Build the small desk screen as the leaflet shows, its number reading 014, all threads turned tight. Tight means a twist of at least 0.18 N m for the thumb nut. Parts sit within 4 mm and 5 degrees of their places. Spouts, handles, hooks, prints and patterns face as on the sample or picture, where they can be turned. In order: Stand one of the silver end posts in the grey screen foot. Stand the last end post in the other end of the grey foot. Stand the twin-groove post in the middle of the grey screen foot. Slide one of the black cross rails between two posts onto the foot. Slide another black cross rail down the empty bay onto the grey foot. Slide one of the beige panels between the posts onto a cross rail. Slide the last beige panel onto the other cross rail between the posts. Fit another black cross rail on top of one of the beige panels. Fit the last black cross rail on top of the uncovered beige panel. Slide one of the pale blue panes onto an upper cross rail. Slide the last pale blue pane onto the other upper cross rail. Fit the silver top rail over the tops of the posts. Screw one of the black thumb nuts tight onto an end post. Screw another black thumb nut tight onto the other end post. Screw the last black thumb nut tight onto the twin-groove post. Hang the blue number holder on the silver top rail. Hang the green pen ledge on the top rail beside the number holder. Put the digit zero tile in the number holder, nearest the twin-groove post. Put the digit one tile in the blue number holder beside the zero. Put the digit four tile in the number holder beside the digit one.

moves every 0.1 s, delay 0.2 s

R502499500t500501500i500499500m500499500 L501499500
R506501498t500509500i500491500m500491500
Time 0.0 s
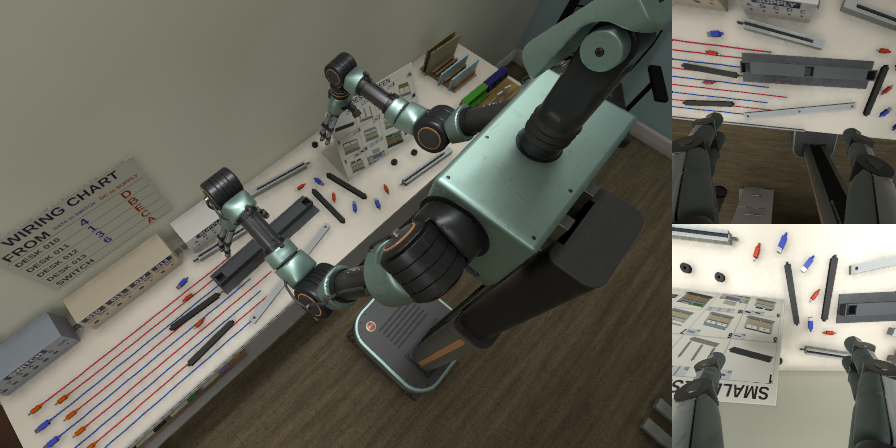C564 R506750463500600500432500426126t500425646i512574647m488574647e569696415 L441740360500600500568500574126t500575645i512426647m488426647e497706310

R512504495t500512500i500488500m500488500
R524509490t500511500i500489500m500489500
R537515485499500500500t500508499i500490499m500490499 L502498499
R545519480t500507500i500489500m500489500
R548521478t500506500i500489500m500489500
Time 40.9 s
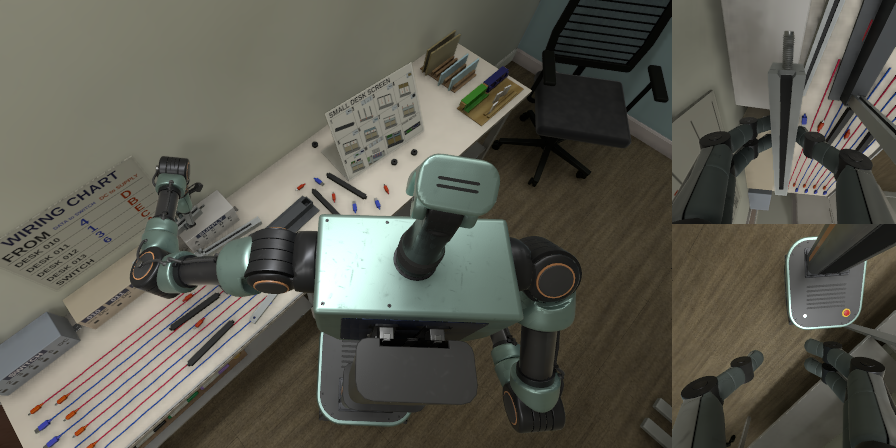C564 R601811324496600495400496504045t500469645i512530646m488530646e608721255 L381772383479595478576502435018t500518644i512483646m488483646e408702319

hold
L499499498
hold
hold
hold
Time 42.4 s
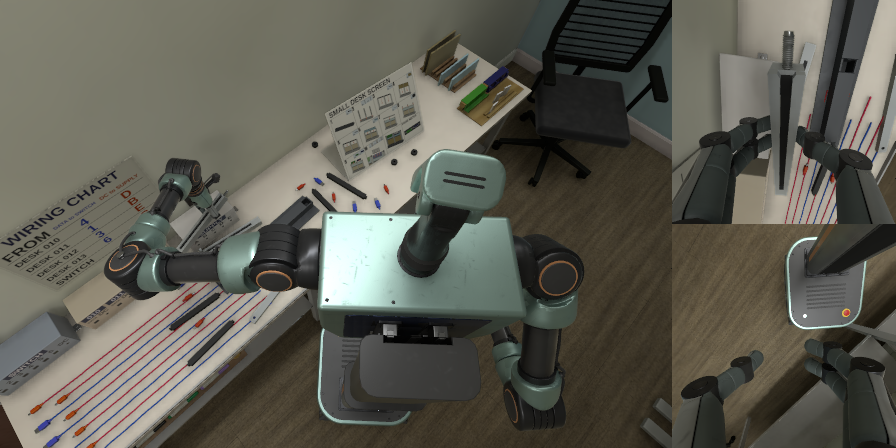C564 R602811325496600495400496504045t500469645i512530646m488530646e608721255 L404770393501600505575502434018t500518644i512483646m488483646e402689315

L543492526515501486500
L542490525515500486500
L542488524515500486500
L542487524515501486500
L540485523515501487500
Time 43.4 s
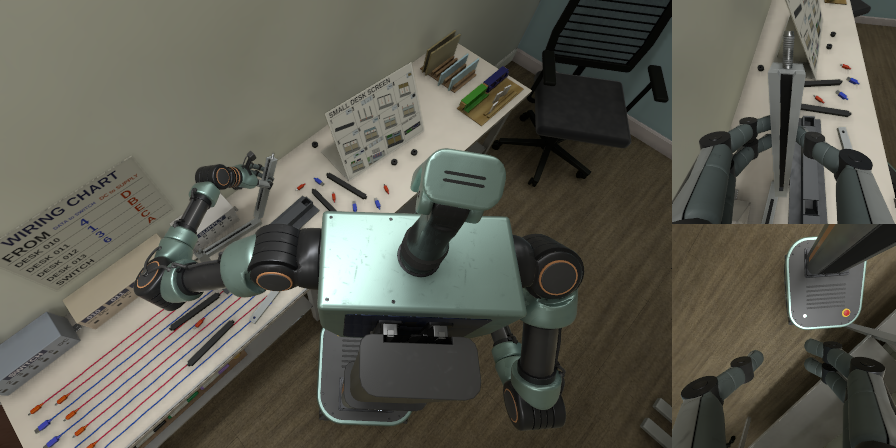C564 R602811325496600495400496504045t500469645i512530646m488530646e608721255 L446760420544574551575501434018t500518644i512483646m488483646e410706312

L538494498515500487500
L536496494514500487500t500471485i500525489
L528500492512500489500
L519503493509500493500
L510508495504501496500
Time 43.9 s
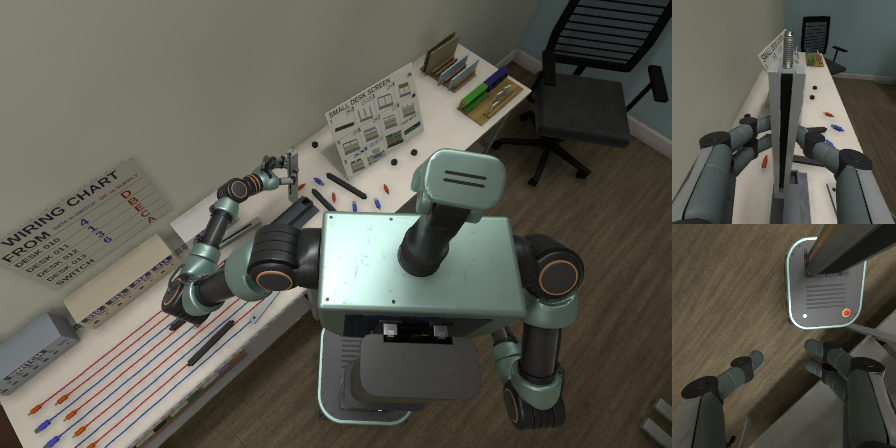C564 R602811325496600495400496504045t500469645i512530646m488530646e608721255 L468754424560541568575501434018t500518644i512483646m488483646e421719306

L504511498
L501509500
L501506500500500500500
hold
hold
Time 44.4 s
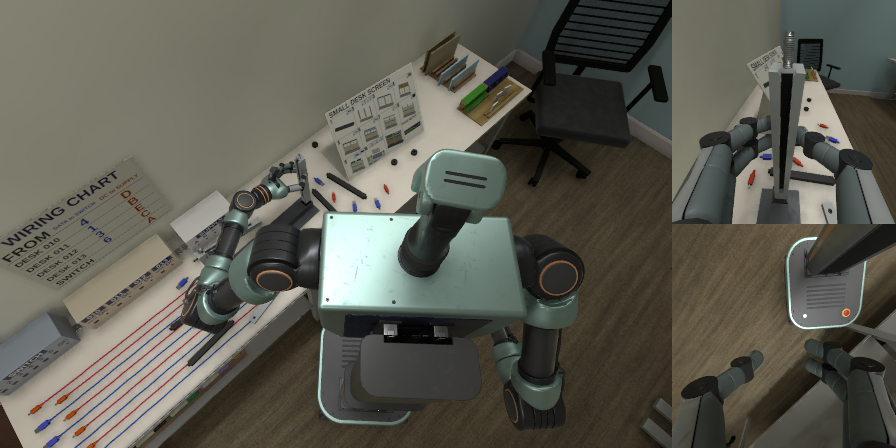C564 R602811325496600495400496504045t500469645i512530646m488530646e608721255 L473758422563531571574500433018t500518644i512483646m488483646e428725303

hold
L500499499
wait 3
L499501499
L498504499
L498505499
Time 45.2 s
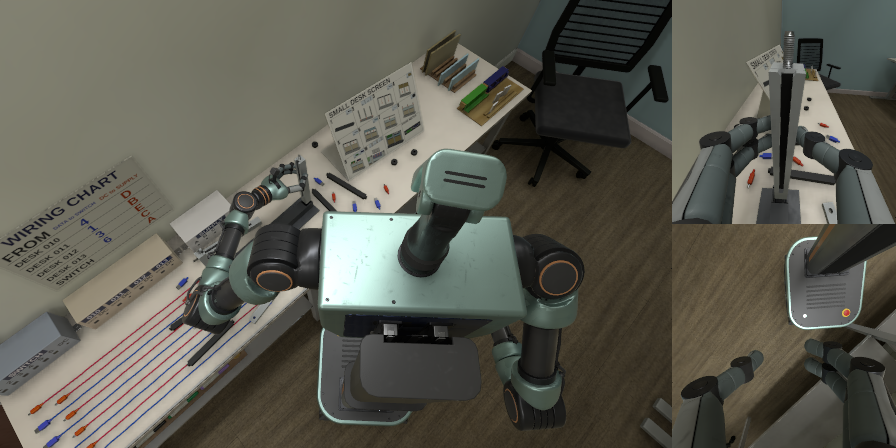C564 R602811325496600495400496504045t500469645i512530646m488530646e608721255 L474759422563531571574500433018t500518644i512483646m488483646e429726303

L500505500501500500500
L501505500
L501505500
L500505499
L500504499
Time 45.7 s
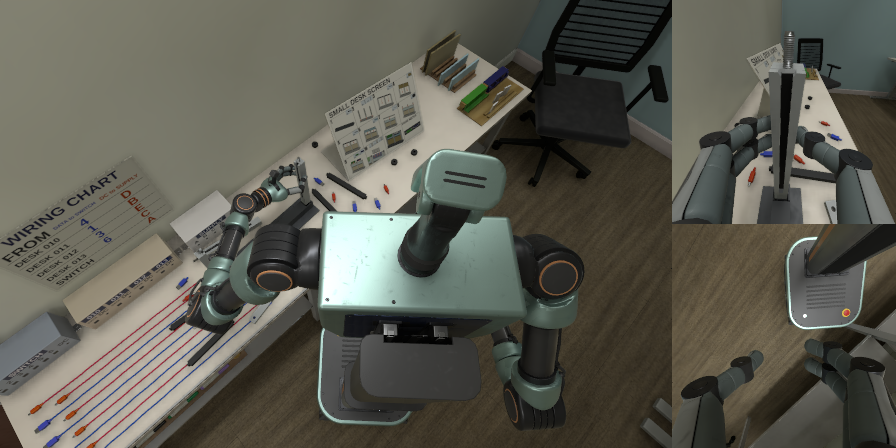C564 R602811325496600495400496504045t500469645i512530646m488530646e608721255 L473762422563531571575501433018t500518644i512483646m488483646e430727303

hold
L501500500
hold
hold
L501501499
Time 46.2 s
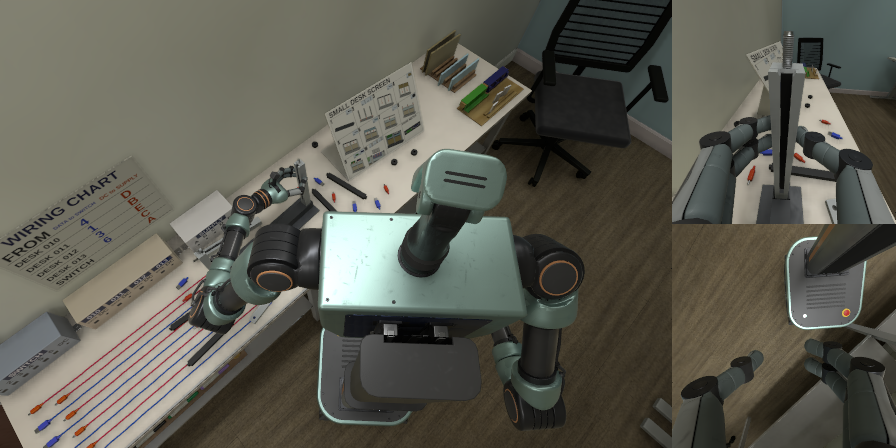C564 R602811325496600495400496504045t500469645i512530646m488530646e608721255 L473764422563531571574501433018t500518644i512483646m488483646e432728304

L501503499500499501500
L501506499
L502507499500499501500
L502510500
L502510500
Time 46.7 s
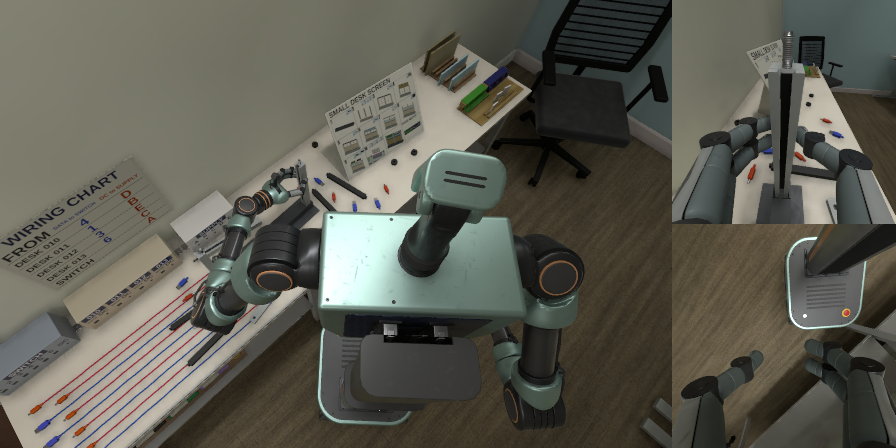C564 R602811325496600495400496504045t500469645i512530646m488530646e608721255 L473766422562531572575501434018t500518644i512483646m488483646e433729303

L501509500
L500506500
L500503500
L500501499
hold
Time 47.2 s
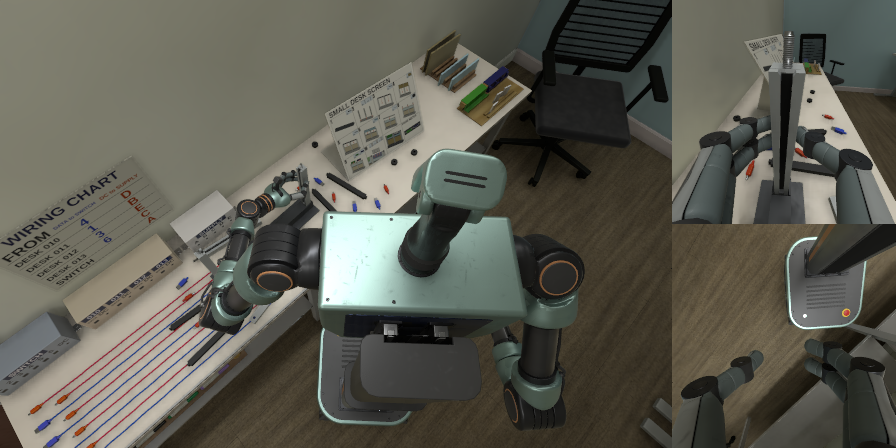C564 R602811325496600495400496504045t500469645i512530646m488530646e608721255 L474771422562532572575502434018t500518644i512483646m488483646e436731304

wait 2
Lt500484494i500513495m500514495
L501498500t500500499i500501500m500501500
Lt500501500i500499500m500499500
Lt500502500i500497500m500497500
L500498499t500502500i500496500m500496500
L499498498t500507500i500492500m500491500
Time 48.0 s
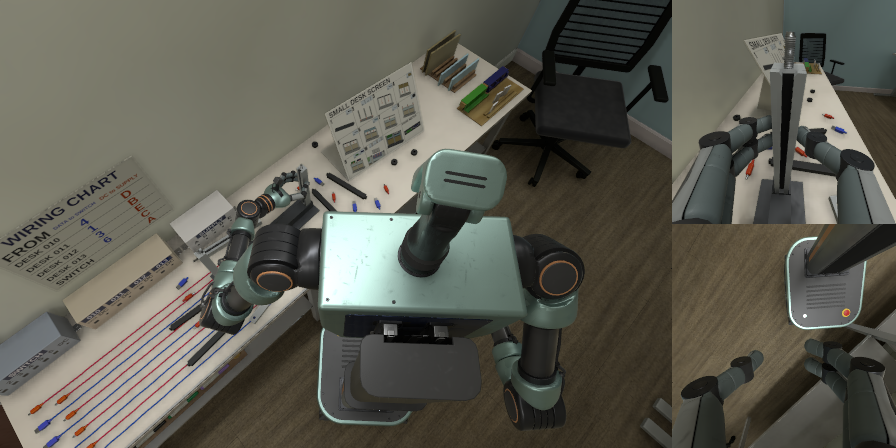C564 R602811325496600495400496504045t500469645i512530646m488530646e608721255 L474771422562532572575502434021t500521645i512482646m488482647e436731304

L496497494t500508500
L492495490t500505500m500495500
L487493485
L486493484
L490495488
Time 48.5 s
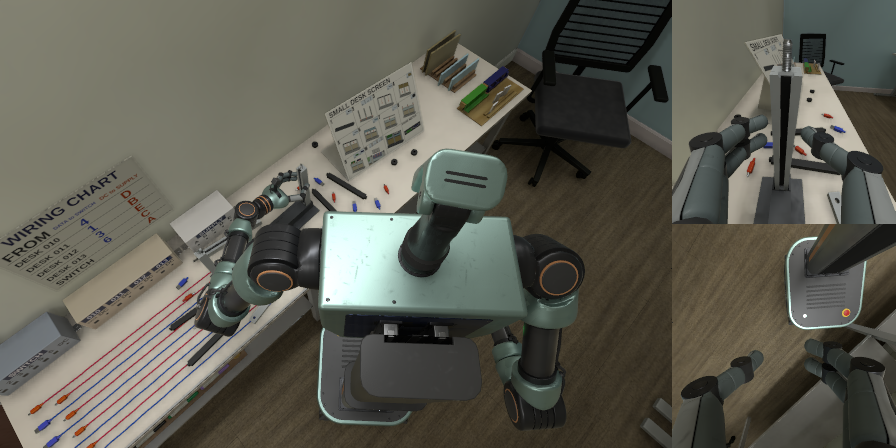C564 R602811325496600495400496504045t500469645i512530646m488530646e608721255 L472770420562532572575502434037t500528645i512474647m488473647e433729302

L495497493t500500501
hold
hold
hold
hold
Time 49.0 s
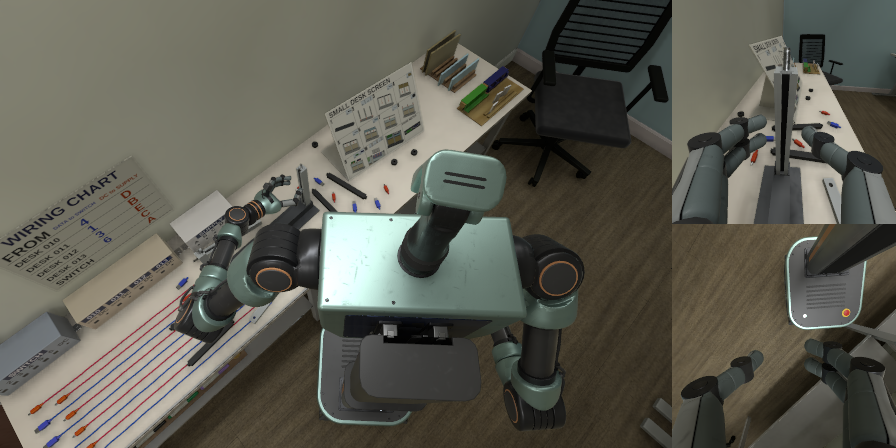C564 R602811324496600495400496504045t500469645i512530646m488530646e608721255 L467768415562532572575502434038t500528646i512473647m488473647e427723298

hold
hold
hold
L497501497498500502500t500494500i500505500m500506500
L491503494496500505500
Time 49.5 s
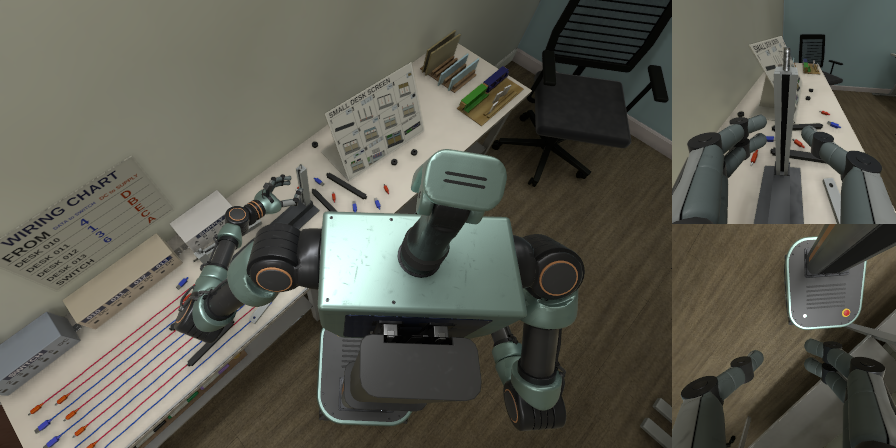C564 R602811325496600495400496504045t500469645i512530646m488530646e608721255 L467768415562532572575502434038t500528646i512473647m488473647e427723298

L483507490492501509500i500505500
L476511487489501512500t500497499i500502500m500502499
L471514484488502514500t500499500i500502500m500501500
L470514483487502514500
L471514483486502514500
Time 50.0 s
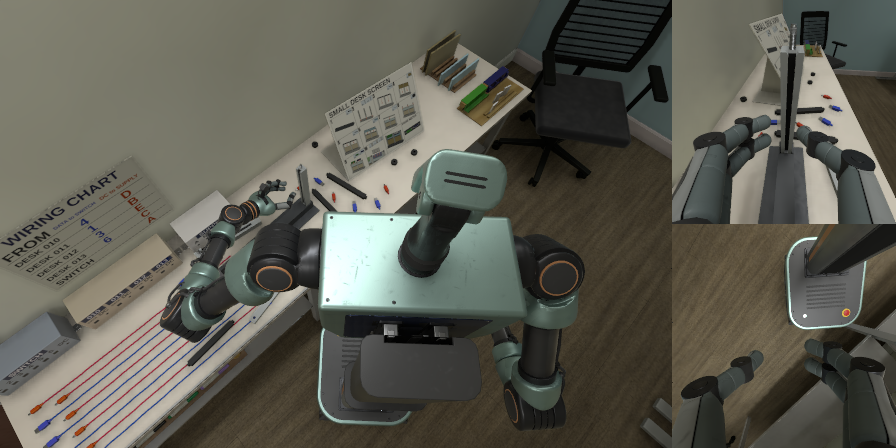C564 R602811325496600495400496504045t500469645i512530646m488530646e608721255 L461771411558546567575503433027t500522646i512478646m488479647e420716298

L471514484486502515500
L470514484486503515500
L471514484486503515500
L471515483486503515500
L471514483486503514500
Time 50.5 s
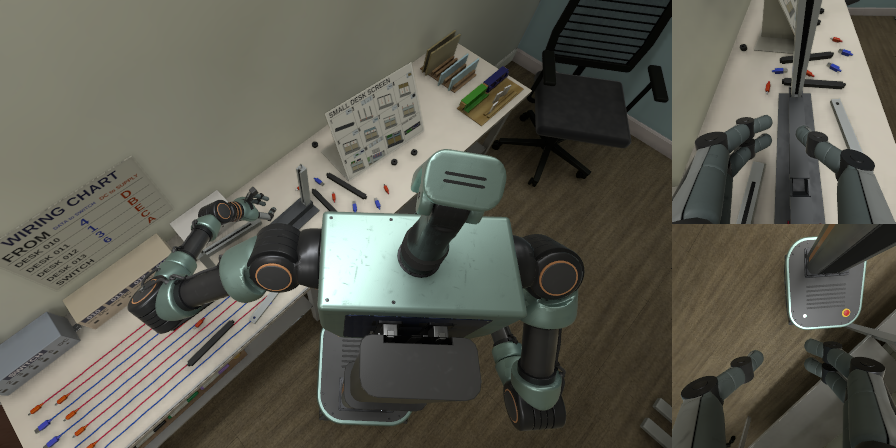C564 R602811325496600495400496504045t500469645i512530646m488530646e608721255 L446779403546572552571505430026t500522646i512479646m488479647e409703301

L470514484486503514500
L471515484486503514500
L472515484486503514500
L471515484485503514500
L472515485485503514500
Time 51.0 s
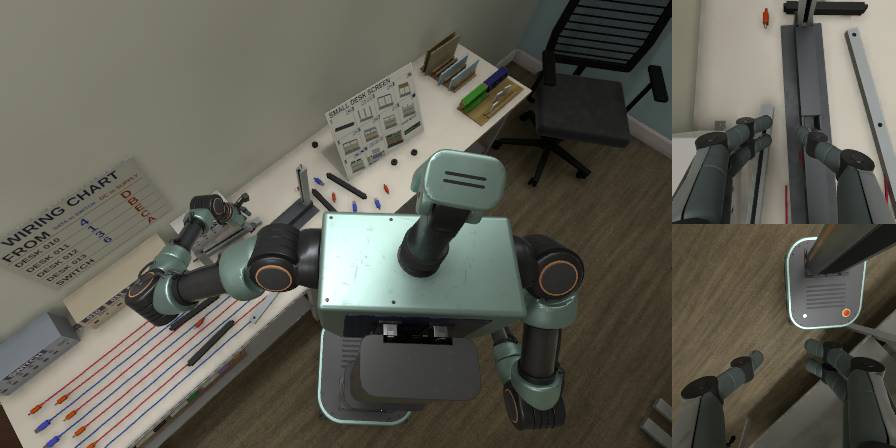C564 R602811325496600495400496504045t500469645i512530646m488530646e608721255 L428789393526593526565503424025t500522646i512479646m488479647e409703304

L474516486486503513500
L479517490490502510500
L485519494493501507500
L491519499
L496518503
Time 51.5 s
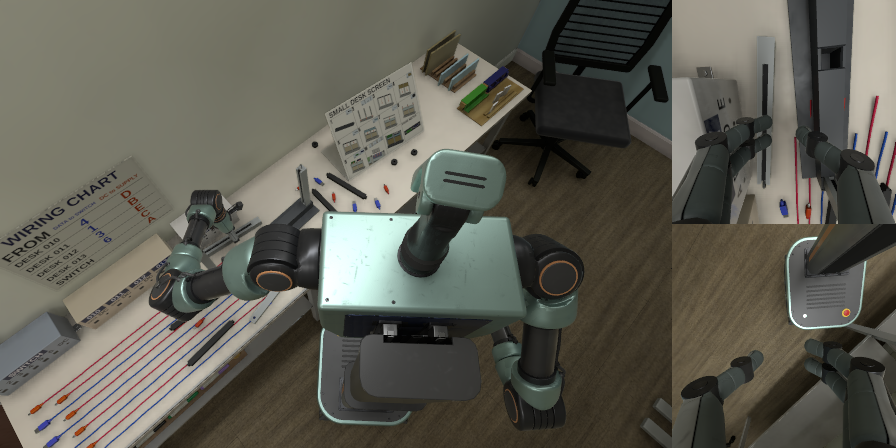C564 R602811325496600495400496504045t500469645i512530646m488530646e608721255 L414797385506600503561498421025t500522646i512479646m488479647e416714309

L498513503
L500508502500501500500
hold
hold
hold
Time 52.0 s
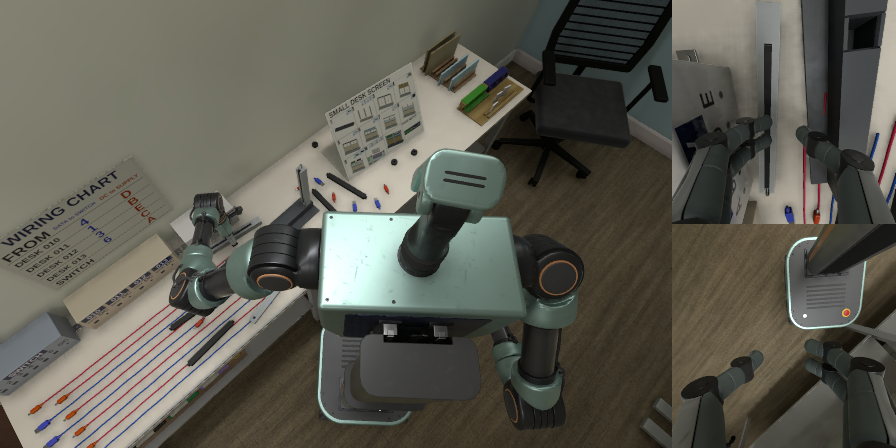C564 R602811325496600495400496504045t500469645i512530646m488530646e608721255 L410806385502600498560497420025t500522646i512479646m488479647e422720312

hold
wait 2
L500502500
L500504499
L501507499499499501500
L501509499
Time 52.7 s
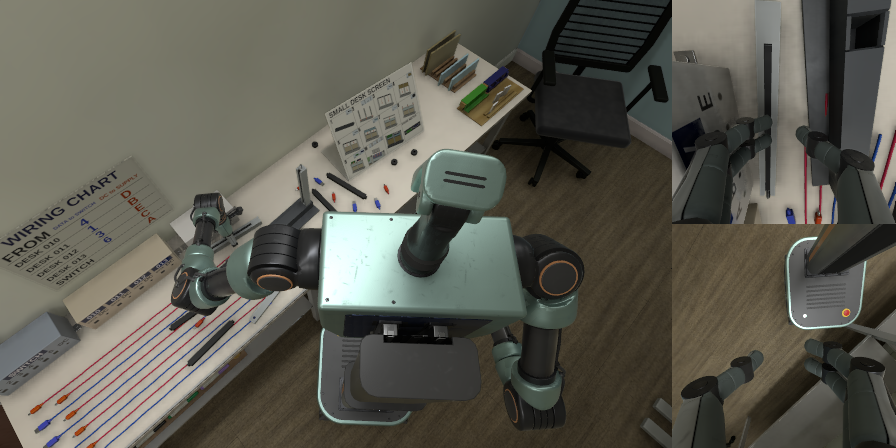C564 R602811325496600495400496504045t500469645i512530646m488530646e608721255 L410807385502600498560497420025t500522646i512479646m488479647e422721313

L501509500
L500506500
L500504499
L501504498
L503504496500497499500i500498501
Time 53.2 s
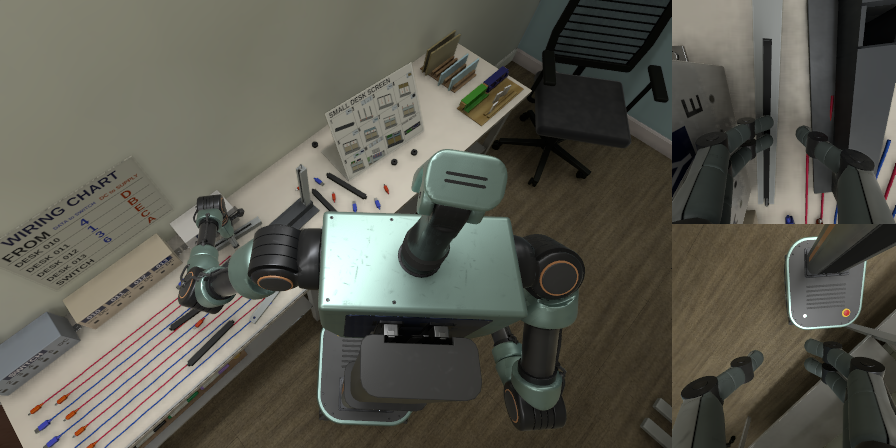C564 R602811324496600495400496504045t500469645i512530646m488530646e608721255 L410810385501600498561497421024t500522646i512481646m488481646e425723314

L506504494500494499500m500498501
L509504491499491499500
L511504488499490499500
L510505488499491499500
L508506490498493499500t500505500i500496501m500499500
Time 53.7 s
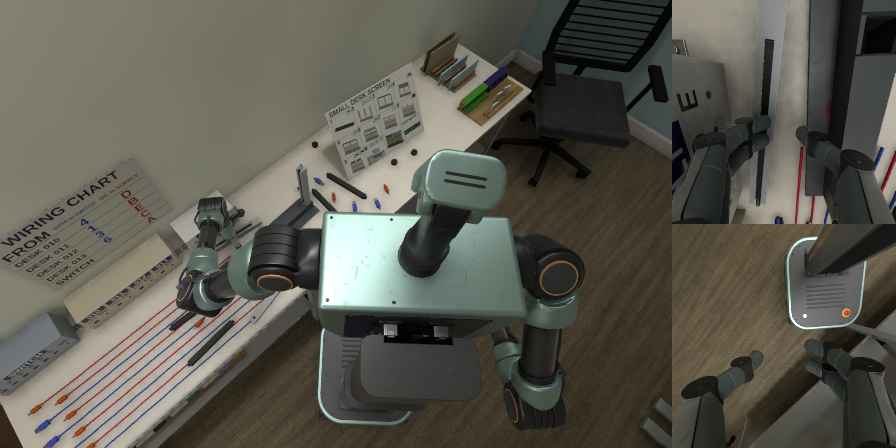C564 R602811325496600495400496504045t500469645i512530646m488530646e608721255 L412810384501600499568499426028t500522646i512478647m488476647e425723312

L505505492t500509500i500492500m500497499
L503503493i500493500m500498499
L502497495i500495500
L501492496m500503499
L500490498499499499500m500505499
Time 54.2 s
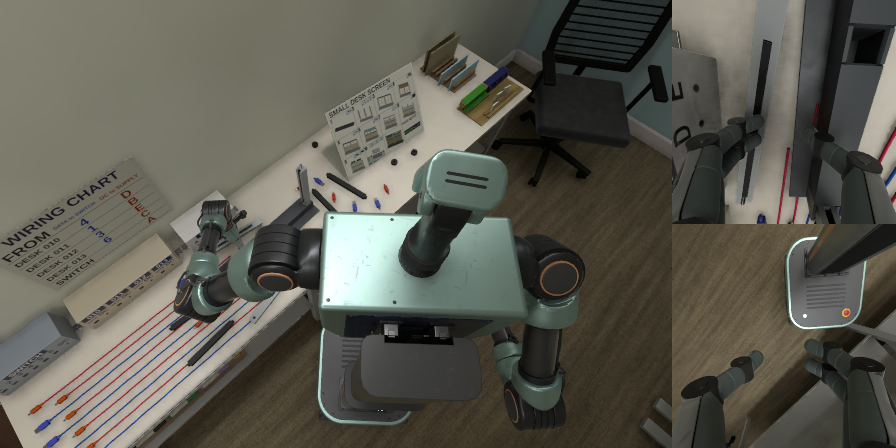C564 R602811325496600495400496504045t500469645i512530646m488530646e608721255 L415810382501600499573499431044t500530646i512470647m488467647e424722309

L501490500i500501500m500503500
L501494500i500502499
hold
Li500502500
hold
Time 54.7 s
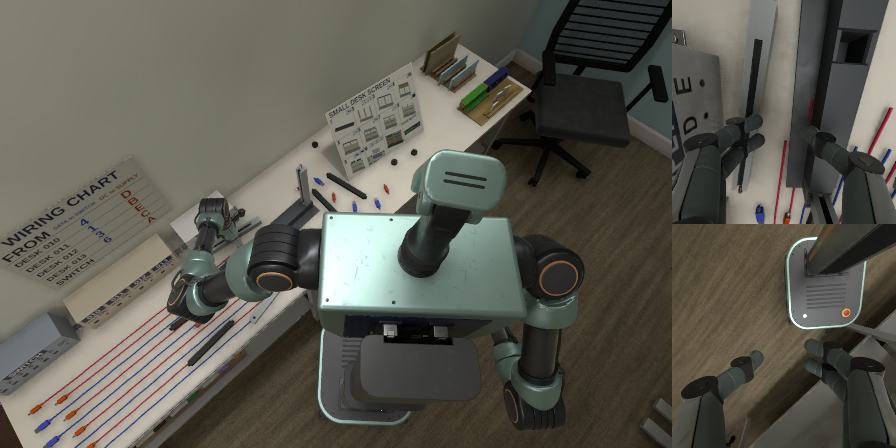C564 R602811324496600495400496504045t500469645i512530646m488530646e608721255 L415806381502600498573497432043t500531646i512469647m488471647e422720308

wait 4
L503500504500501500500t500497499i500502499m500502499
L506500509501502500500t500491498i500507499m500506499
L510500516501503501500t500496499i500503499m500503499
L514501522501505501500t500491498i500507499m500507499
L516501528501506501500t500502501i500499501m500499501
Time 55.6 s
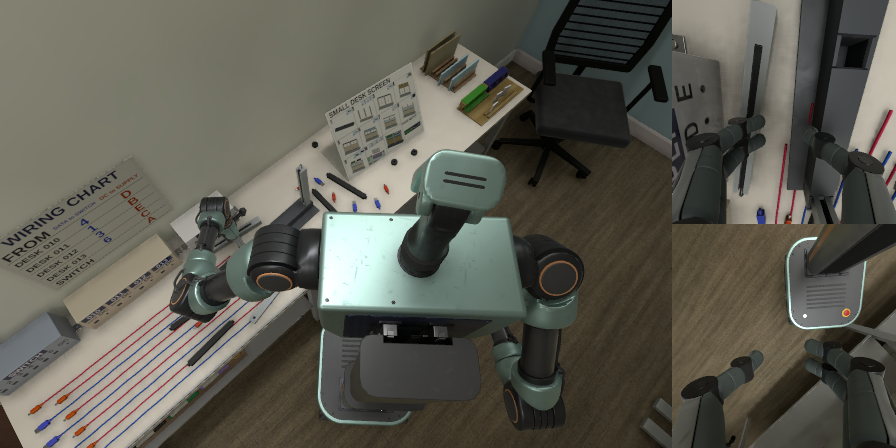C564 R602811324496600495400496504045t500469645i512530646m488530646e608721255 L415806383502600498573497431038t500528645i512473646m488473646e423721309

L517501529501506501500t500503501
L517501528502505501500i500497501
L517501528502506502500
L515501524501505502500
L512501520501504501500
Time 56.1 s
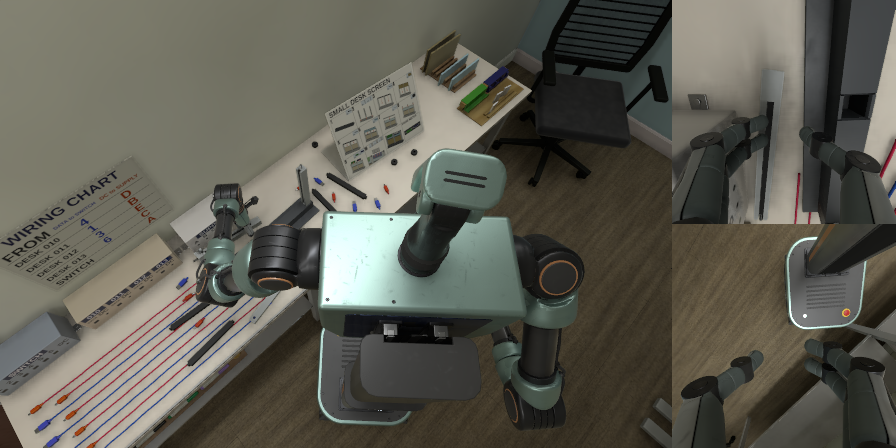C564 R602811325496600495400496504045t500469645i512530646m488530646e608721255 L423807396500600500566500425035t500526645i512475647m488475647e433729320

L507500512
L503499505501501500500
hold
hold
hold
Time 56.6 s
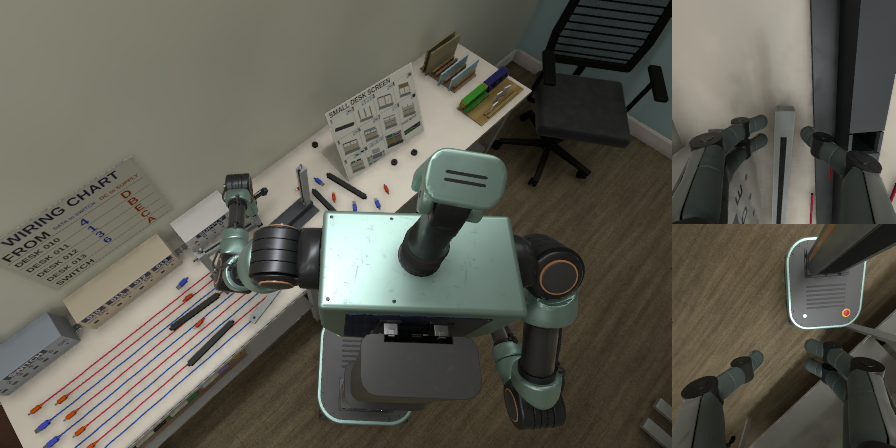C564 R602811325496600495400496504045t500469645i512530646m488530646e608721255 L428808406499600502561502421036t500527645i512474647m488474647e440732328

L501499500
hold
hold
L500500499
hold
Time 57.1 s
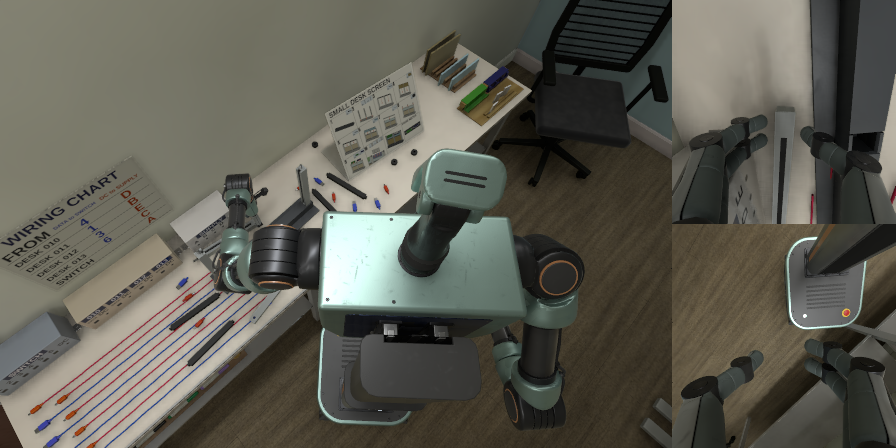C564 R602811325496600495400496504045t500469645i512530646m488530646e608721255 L428808406499600502561502421036t500527645i512474647m488474647e440732328

hold
hold
L501502499
L501505499
L501510500
L501513500500501501500
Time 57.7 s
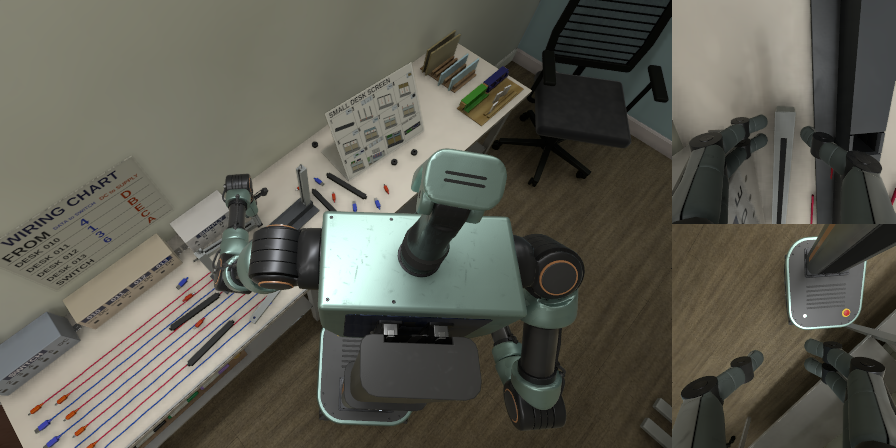C564 R602811325496600495400496504045t500469645i512530646m488530646e608721255 L428809405499600502561502421036t500527645i512474647m488474647e440732328

L501513499
L500509499
L500504500
hold
hold
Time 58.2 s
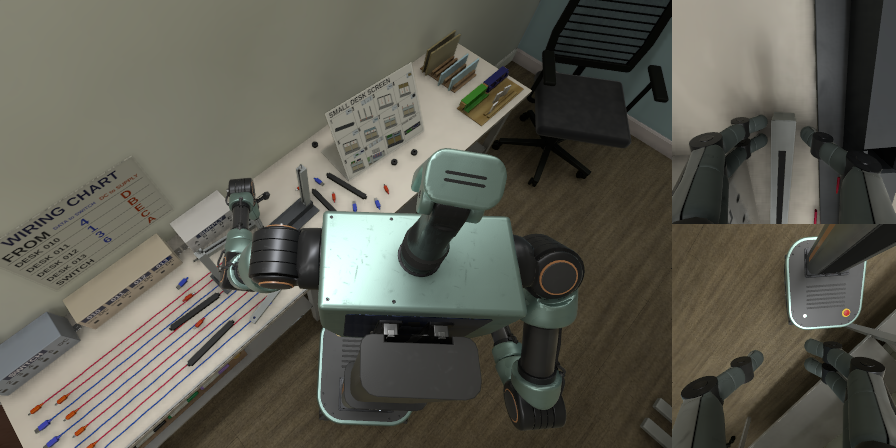C564 R602811325496600495400496504045t500469645i512530646m488530646e608721255 L428815405498600502560502420036t500527645i512474647m488474647e443733330

Lt500496500i500505500m500505500
hold
Lt500496500i500506500m500505500
Lt500496500i500506500m500505500
Lt500496500i500506500m500505500
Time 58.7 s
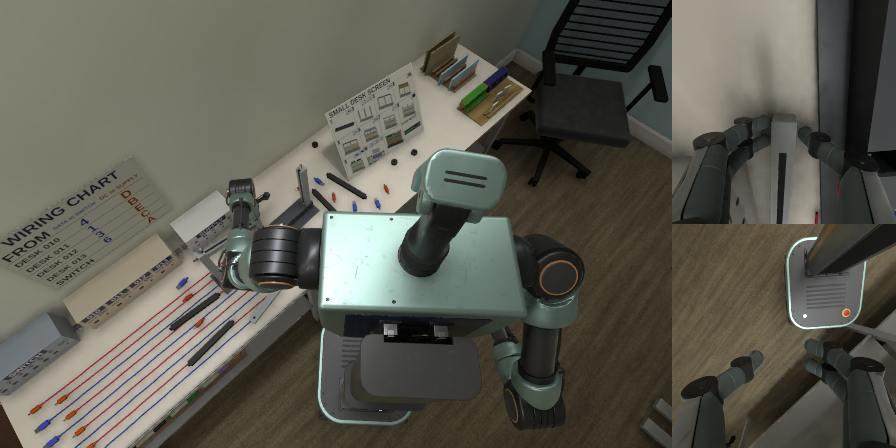C564 R602811325496600495400496504045t500469645i512530646m488530646e608721255 L428815406498600502560503420030t500524645i512477647m488477647e443733330

Lt500496500i500506500m500505500
Lt500501500i500501500m500506500
Lt500494498i500505498m500505498
Lt500481492i500515494m500513494
Lt500469485i500523490m500521490
Lt500468482i500525488m500524488
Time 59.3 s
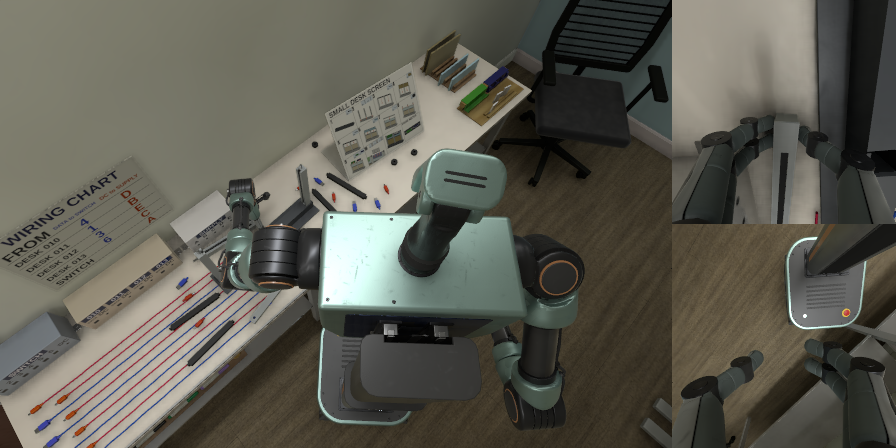C564 R602811325496600495400496504045t500469645i512530646m488530646e608721255 L428815406498600502560503420022t500522646i512483647m488483647e443733330

hold
Lt500469483i500526488m500525488
Lt500470484
hold
L500499500500499500500
L500499500500497500500
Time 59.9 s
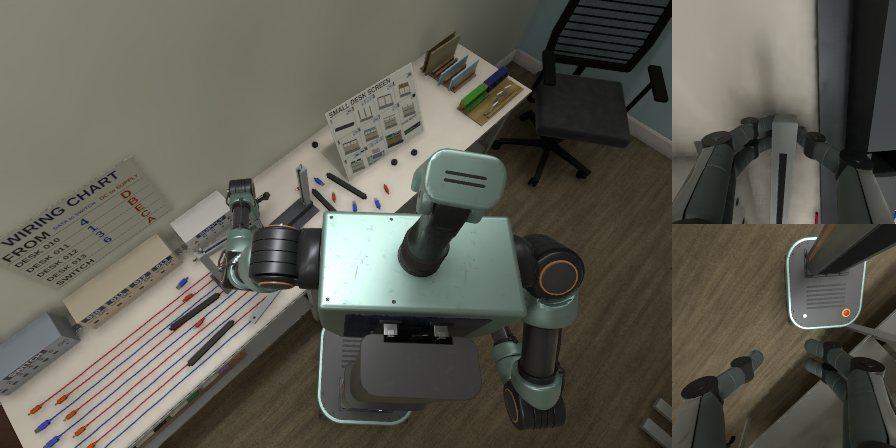C564 R602811325496600495400496504045t500469645i512530646m488530646e608721255 L428815405498600502560503420018t500518644i512484646m488484646e443733330

L500499500500496500500
L499499499500495500500
L499498499500494500500
L499498500500493500500
L499499500500493500500
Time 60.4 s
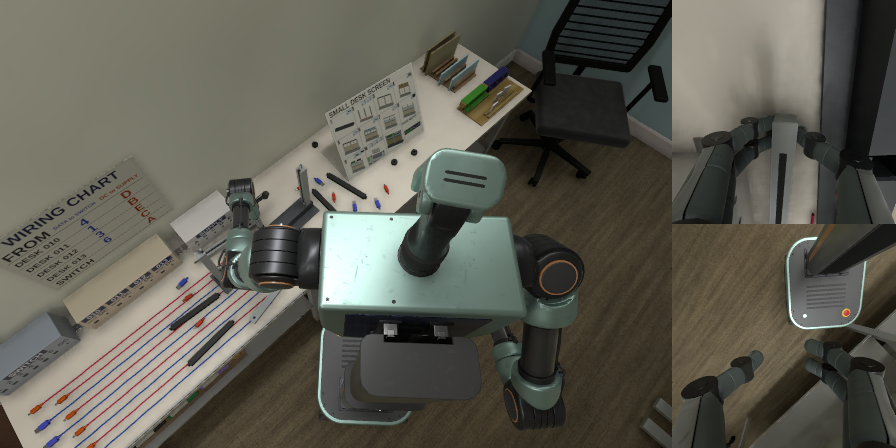C564 R602811325496600495400496504045t500469645i512530646m488530646e608721255 L428815406498600502565502424018t500518644i512484646m488484646e443733330

L499499500500493500500
L500499500500494500500
L500499500500494500500
L500499499
hold
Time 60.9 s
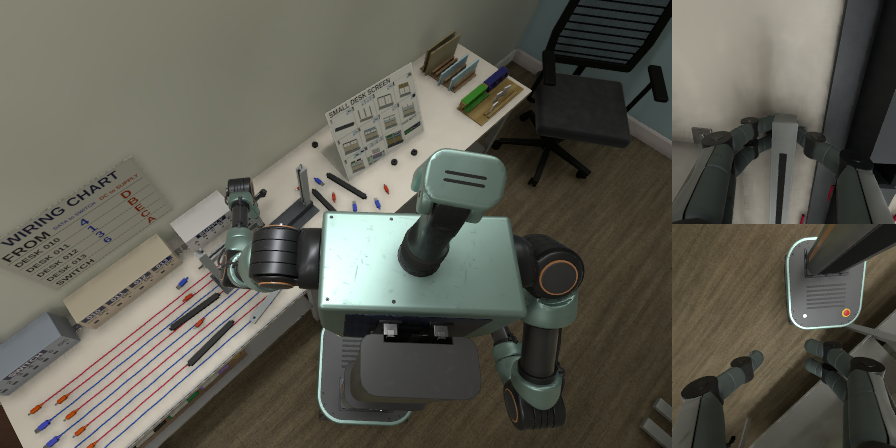C564 R602811325496600495400496504045t500469645i512530646m488530646e608721255 L427815406498600501574502432018t500518644i512484646m488484646e443733331

hold
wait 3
Lt500484494i500514495m500513495
L500498500t500499500i500501500m500501500
Lt500501500i500499500m500499500
L500497499t500502500i500497500m500497500
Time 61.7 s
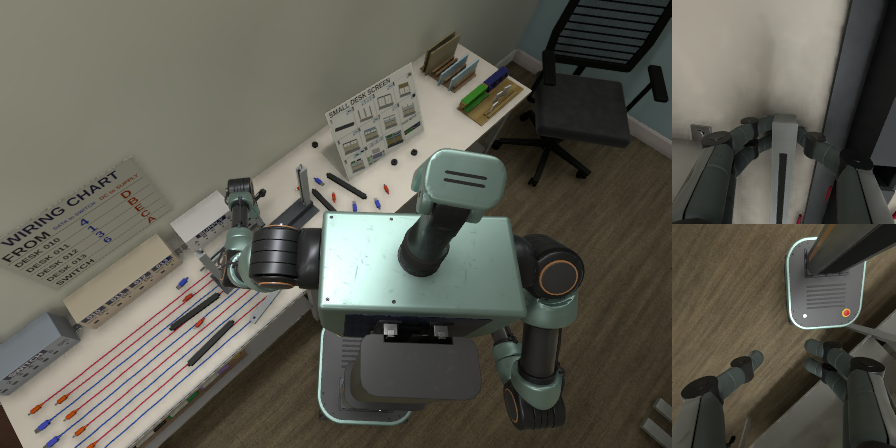C564 R602811325496600495400496504045t500469645i512530646m488530646e608721255 L427815406498600501575502434019t500519645i512483647m488483646e443733331

Lt500503499i500497499m500496499
L501497499t500507500i500491500m500491500
L501492499t500507500i500492500
L500485500t500504500
L500479500t500502501
